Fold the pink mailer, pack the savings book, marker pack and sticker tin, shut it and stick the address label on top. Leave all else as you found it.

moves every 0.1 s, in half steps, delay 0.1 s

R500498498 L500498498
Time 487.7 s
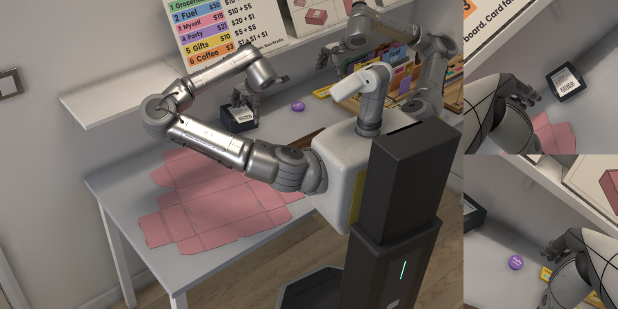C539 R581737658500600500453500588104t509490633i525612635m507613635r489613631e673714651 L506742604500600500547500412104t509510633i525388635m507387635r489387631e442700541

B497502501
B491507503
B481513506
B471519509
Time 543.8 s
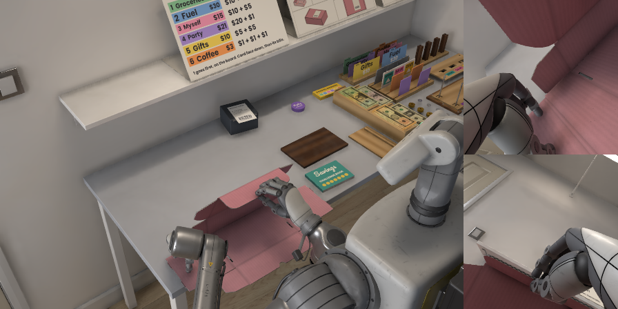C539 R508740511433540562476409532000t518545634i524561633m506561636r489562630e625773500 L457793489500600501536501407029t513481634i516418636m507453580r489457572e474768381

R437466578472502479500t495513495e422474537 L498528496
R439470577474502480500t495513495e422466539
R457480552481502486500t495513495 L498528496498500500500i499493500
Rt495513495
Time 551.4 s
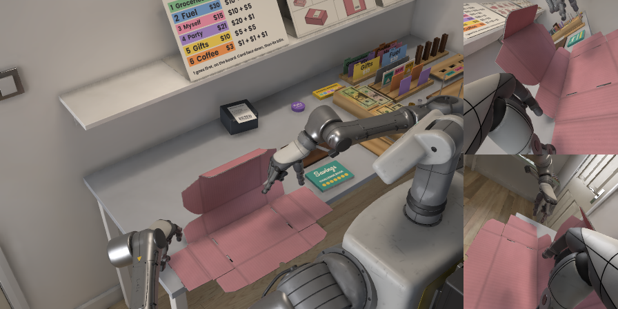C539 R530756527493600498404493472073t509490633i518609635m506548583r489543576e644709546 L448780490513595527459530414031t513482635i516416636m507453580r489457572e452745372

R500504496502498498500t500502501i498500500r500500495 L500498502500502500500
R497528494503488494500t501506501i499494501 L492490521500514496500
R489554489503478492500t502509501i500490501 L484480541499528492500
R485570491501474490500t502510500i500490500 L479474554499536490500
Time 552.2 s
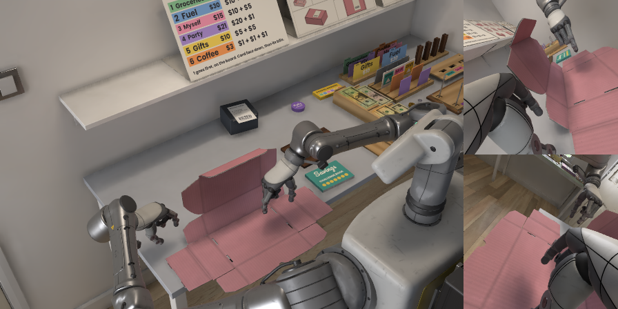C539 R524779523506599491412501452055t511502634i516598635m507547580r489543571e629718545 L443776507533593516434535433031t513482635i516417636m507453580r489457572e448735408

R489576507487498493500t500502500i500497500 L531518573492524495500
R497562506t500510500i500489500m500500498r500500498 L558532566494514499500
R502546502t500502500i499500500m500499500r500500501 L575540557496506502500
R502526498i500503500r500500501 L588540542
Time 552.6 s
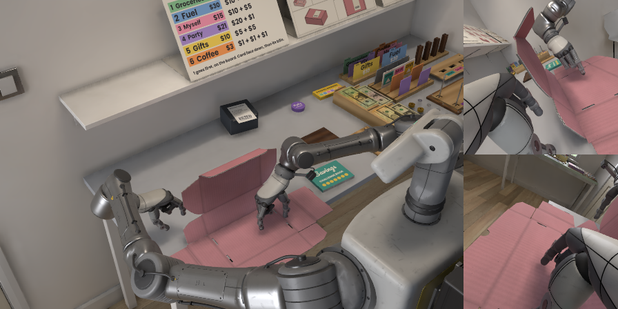C539 R523792524509598485413501451045t512508634i516591636m507547579r489543570e625725543 L451781519538592508428535440031t513482635i516417636m507453580r489457572e456731430

Rm500500501r500500501 L587532532
Rt499496500i500507500 L557522517502500500500
Rt499495500i500508499
Ri500509499
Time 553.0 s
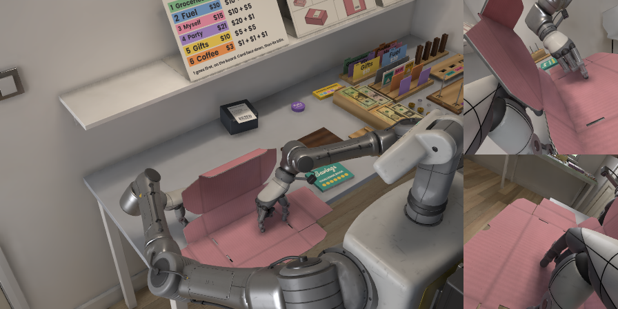C539 R523793524508599486413500451045t512508634i516591636m507547580r489543571e625725543 L465787525537593508427534441031t513482635i516417636m507453580r489457572e461737431

Rt499495500i500508499
Rt499495500i500501500
Ri500499501
R504510500t499495500
R504516500i500498501 L502498498
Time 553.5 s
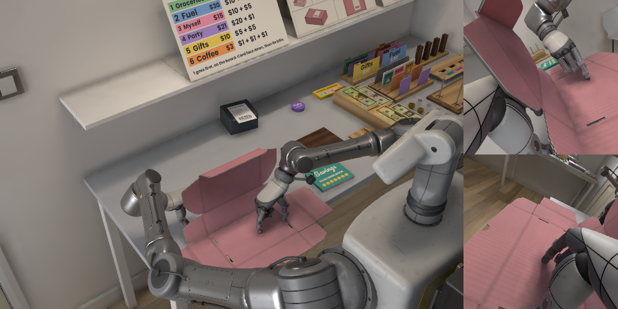C539 R522793524509599486413501451050t511506634i516598635m507547580r489543571e624725543 L465787525537592508427534441031t513482635i516417636m507453580r489457572e460737431

R504520500t499495500
R506524501t499498500
R506526501t500505500i500495500m500500499r500500499
Rt501511500i501490500m500500496r500500497
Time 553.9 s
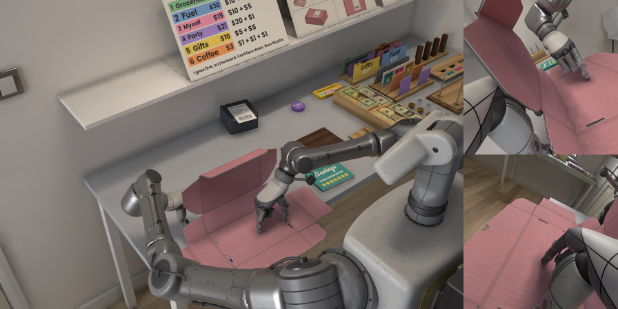C539 R522793524508599486413500451051t511505634i516597636m507547580r489543571e624725542 L465787525537592508427534441031t513482635i516417636m507453580r489457572e461737431

Rt501515500i501486500
Rt501512500i501488500m500500497r500500497
Rt500509501i500491501m500500497r500500497
R506528501t500506501i500494501m500500497r500500497 L505494492
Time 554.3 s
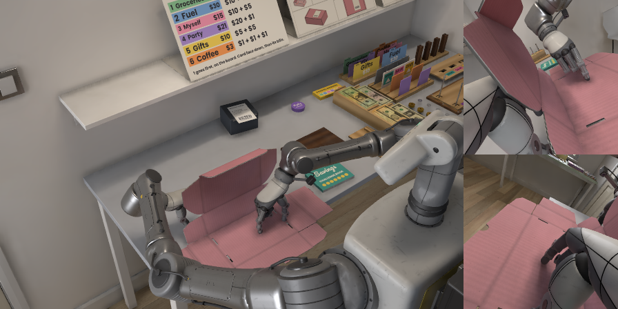C539 R522793524508599486412501452051t511505634i517597635m507547576r489543567e624725542 L465787525537592508427534441031t513482635i516417636m507453580r489457572e461737431

Rt500504501i500495501m500500497r500501497 L516486477
Ri500496500 L524482462e479518444
Rt500506500i500493500r500501500 L528484458
Rt500509500i500490500m500500499r500501499 L528490462
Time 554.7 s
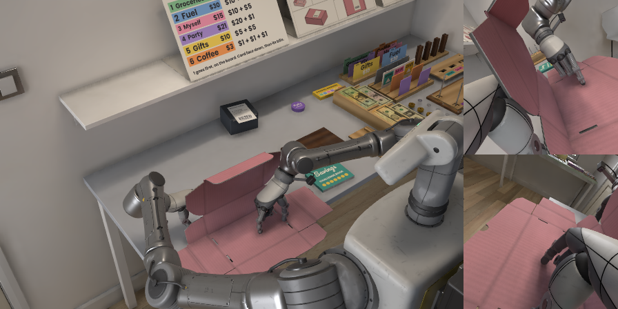C539 R522793524508599487412501452051t511505634i517597635m507547573r489544565e624725542 L469784518536593508427534440031t513482635i516416636m507453580r489457572e457740420

Rt500509500i500491501m500501498r500501498 L525498470
R508528503t500507501i499494501 L516500479t500499499
Rt500505500i498496500m501500500r499500500 L511500491t500498499
Rm500499502r500499502 L506500499
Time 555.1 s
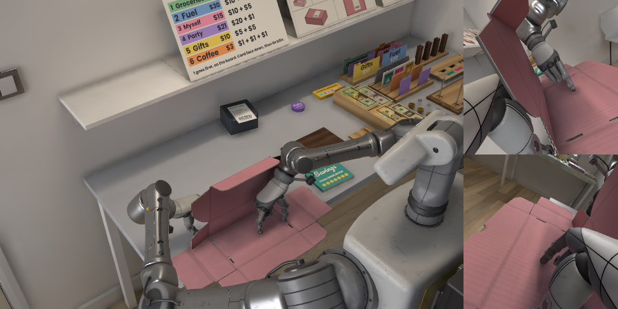C539 R522793524508599486413500451052t511505634i519596636m507548571r489545563e624725542 L472783514537593508427534440031t513483634i515417636m507453580r489457572e456743414

Rt500503500i498497500m500499503r500499503 Li502500500
Rm500500503r500499503 Lt501497500
Rt500502501i498498501m500500503r500500503 L508500499496506502500
Rm500500503 L517500494493516507500i502499500
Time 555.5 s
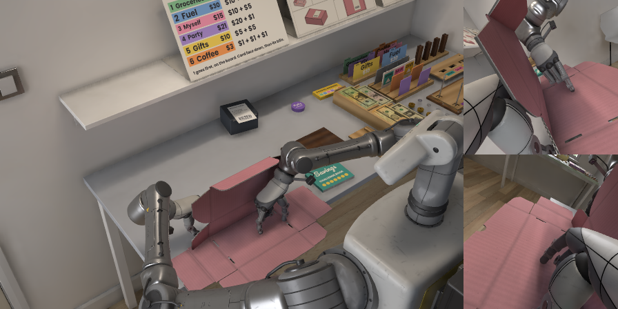C539 R522793524508599486413500451051t511505633i519597635m507547574r489544566e624725542 L472783514537593508427534440030t513482634i516418635m507453580r489457572e456743415

Rm500500503r500500502 L519500492493518507500
Ri497499500 L514500495496512504500
Ri497498500r500499502 Lt500501500i502497500
R506528503t500504500i497496500r500499500
